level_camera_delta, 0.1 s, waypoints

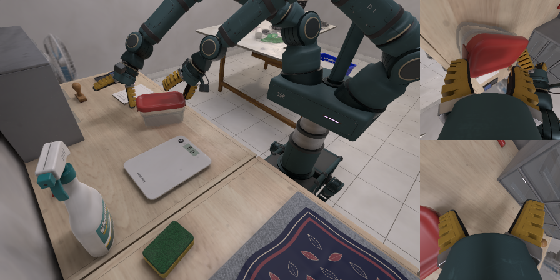R -312 393 645, -45 74 -49, -86 -50 3, 84. L -104 379 690, -63 77 0, -72 -59 -38, 64. Camera 502, 3 66 75, 100 -4 0

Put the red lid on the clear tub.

R504504499500498499503 L498503499500500502496
